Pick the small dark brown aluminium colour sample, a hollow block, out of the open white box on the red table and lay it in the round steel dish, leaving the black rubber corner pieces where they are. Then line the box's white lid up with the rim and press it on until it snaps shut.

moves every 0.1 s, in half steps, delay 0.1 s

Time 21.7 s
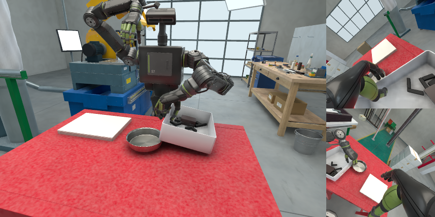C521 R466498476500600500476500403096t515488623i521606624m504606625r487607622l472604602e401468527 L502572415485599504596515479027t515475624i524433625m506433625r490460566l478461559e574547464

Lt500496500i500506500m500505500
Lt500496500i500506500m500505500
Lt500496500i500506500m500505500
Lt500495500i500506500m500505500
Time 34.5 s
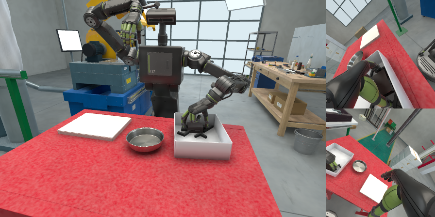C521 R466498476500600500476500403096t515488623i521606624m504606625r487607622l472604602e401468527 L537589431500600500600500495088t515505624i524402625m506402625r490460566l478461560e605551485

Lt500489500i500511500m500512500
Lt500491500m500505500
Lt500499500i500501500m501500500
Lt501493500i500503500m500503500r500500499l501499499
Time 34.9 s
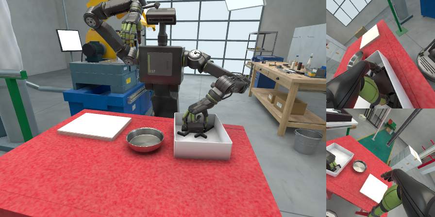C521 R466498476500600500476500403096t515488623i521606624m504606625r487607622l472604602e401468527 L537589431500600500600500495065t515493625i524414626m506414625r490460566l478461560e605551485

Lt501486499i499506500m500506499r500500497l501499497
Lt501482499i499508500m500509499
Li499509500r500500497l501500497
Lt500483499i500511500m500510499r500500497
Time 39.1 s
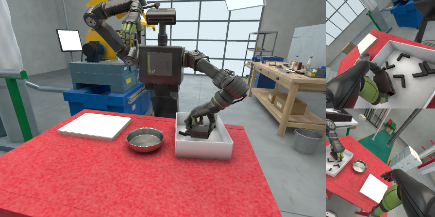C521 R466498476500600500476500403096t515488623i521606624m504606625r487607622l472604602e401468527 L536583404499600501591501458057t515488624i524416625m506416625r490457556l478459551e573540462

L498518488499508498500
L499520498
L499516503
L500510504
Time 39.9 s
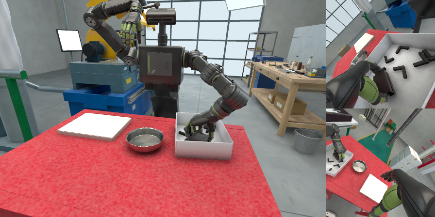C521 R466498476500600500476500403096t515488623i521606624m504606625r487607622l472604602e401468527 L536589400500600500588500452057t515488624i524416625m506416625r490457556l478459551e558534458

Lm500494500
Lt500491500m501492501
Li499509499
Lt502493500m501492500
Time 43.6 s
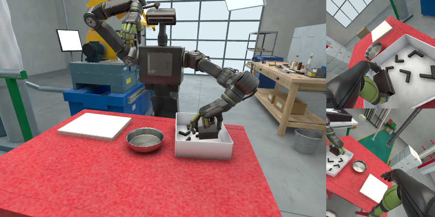C521 R466498476500600500476500403096t515488623i521606624m504606625r487607622l472604602e401468527 L542579397500600500600500492065t515489624i524416625m506402625r490457556l478459551e580540464

L498478504
L498458504500498500500
L490440503500496500500
L481434504500494500500
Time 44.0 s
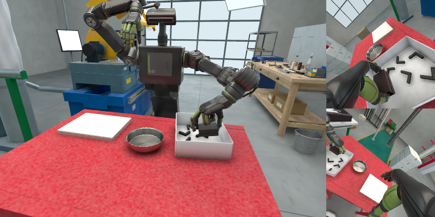C521 R466498476500600500476500403096t515488623i521606624m504606625r487607622l472604602e401468527 L541575397500600500600500492065t515489624i524416625m506402625r490457556l478459551e580538464

L464454505500482500500
L448478506500470500500
L439494507502466499500
L436496504500464500500
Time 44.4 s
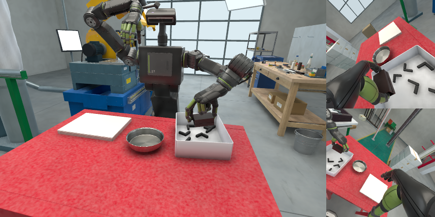C521 R466498476500600500476500403096t515488623i521606624m504606625r487607622l472604602e401468527 L534565398500600500600500506065t515489624i524416625m506402625r490457556l478459551e581537464

L434498505500464500500
L435496507500464500500
L434498505498466501500e493504499
L434498505499466503500
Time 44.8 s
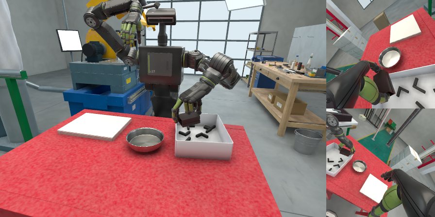C521 R466498476500600500476500403096t515488623i521606624m504606625r487607622l472604602e401468527 L520565399501600500595499532065t515489624i524416625m506402625r490457556l478459551e580540464

L434496505501464502500
L434498505500464500500
L434496505500464500500
L436496504500464500500
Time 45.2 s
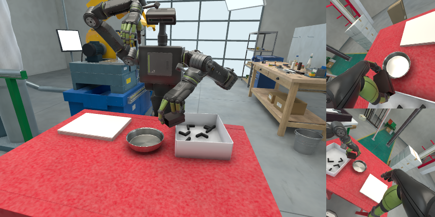C521 R466498476500600500476500403096t515488623i521606624m504606625r487607622l472604602e401468527 L506565399500600500583500556065t515488624i524416625m506402625r490457556l478459551e576540463

L435496507498464501500
L437498506498464501500
L438498505500464500500
L443504505500466500500
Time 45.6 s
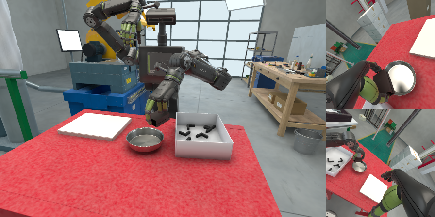C521 R466498476500600500476500403096t515488623i521606624m504606625r487607622l472604602e401468527 L492565400500600500565500576065t515488624i524416625m506402625r490457556l478459551e567540460

L452518504500474500500
L465536504500484500500
L483540503500492500500
L495536503
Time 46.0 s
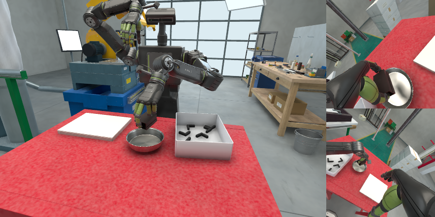C521 R465498476500600500476500403096t515488623i521606624m504606625r487607622l472604602e401468527 L481570401500600501549500587065t515488624i524416625m506402625r490457556l478459551e558541459

L501520502
L502504503498500501500
hold
hold
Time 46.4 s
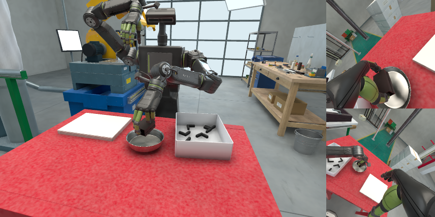C521 R466498476500600500476500403096t515488623i521606624m504606625r487607622l472604602e401468527 L481575401500600500548500588065t515488624i524416625m506402625r490457556l478459551e557544460

L501498502
hold
hold
L503498501
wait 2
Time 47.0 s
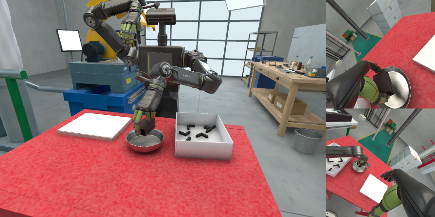C521 R466498476500600500476500403096t515488623i521606624m504606625r487607622l472604602e401468527 L481575401500600500548500588065t515488624i524416625m506402625r490457556l478459551e558544460

hold
L500506504
L502518503
L501532502
L501538502
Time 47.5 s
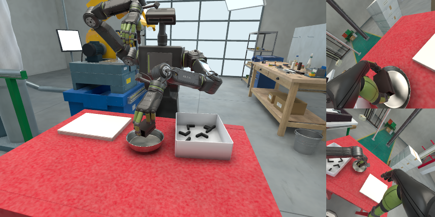C521 R466498476500600500476500403096t515488623i521606624m504606625r487607622l472604602e401468527 L481577401500600500548500588065t515488624i524416625m506402625r490457556l478459551e558545460

L499534503e502510503
L501526502
L501514502
L500508504
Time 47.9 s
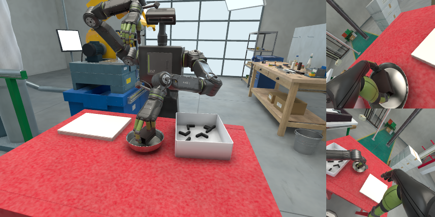C521 R466498476500600500476500403096t515488623i521606624m504606625r487607622l472604602e401468527 L481585401500600500548500588065t515488624i524416625m506402625r490457556l478459551e559548461

hold
L501498502
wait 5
L499496503
hold
hold
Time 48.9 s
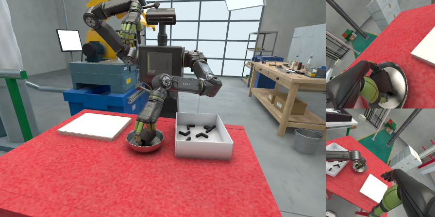C521 R466498476500600500476500403096t515488623i521606624m504606625r487607622l472604602e401468527 L481586401500600500548500588065t515488624i524416625m506402625r490457556l478459551e559549461

hold
Lt501496500i500504500
Lt501500500i500501500
Lt500502500i500498500m500498500
Lt500504500i500496500m500495500
Lt500511500i500489500m500493500r500501502l500501501
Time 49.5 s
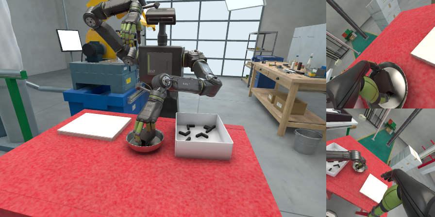C521 R466498476500600500476500403096t515488623i521606624m504606625r487607622l472604602e401468527 L481586401500600500548500588067t515490624i524415625m506401625r490457556l478459551e559549461

Lt500512500i499489500m500498500r500504504l501502505
Lt500508500i499494500m500503500r500501505l500501504
Lm500507500r500501503l500501503
Li500501500m500507500r499499504l501501504
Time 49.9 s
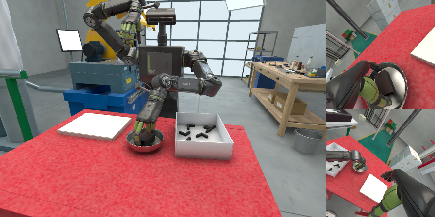C521 R466498476500600500476500403096t515488623i521606624m504606625r487607622l472604602e401468527 L481586401500600500548500588087t515502625i524403625m506397625r490460560l478460554e559549461

Lt500499500l501501504
Lr500499503
Lr500500502
Ll500500501
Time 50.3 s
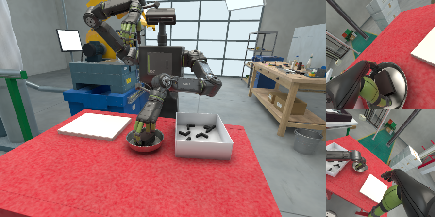C521 R466498476500600500476500403096t515488623i521606624m504606625r487607622l472604602e401468527 L481586401500600500548500588082t515501625i523404625m506404625r490459564l479461559e559549461

L500482504r500501501
L500454504r500501501
L501432502
L501426502
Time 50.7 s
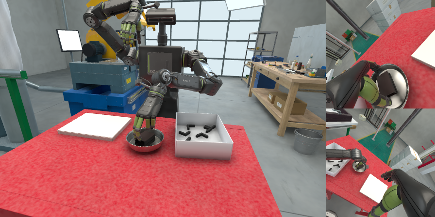C521 R466498476500600500476500403096t515488623i521606624m504606625r487607622l472604602e401468527 L481580401499600500548500588082t515501625i523404625m506404625r490460565l478461560e559547460

L499442503
L500472504
L501492502
hold
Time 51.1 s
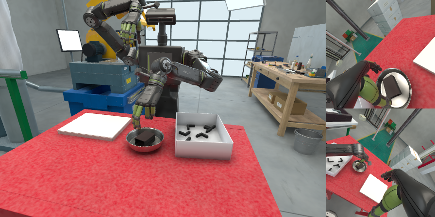C521 R466498476500600500476500403096t515488623i521606624m504606625r487607622l472604602e401468527 L481570401500600500548500588082t515501625i523404625m506404625r490460566l478461560e558542459

hold
Lt500501500m500501500
Lt500503500i498497500m499514498
Lt500506500i495493500m499539482
Lt500508499i493492499m500545463
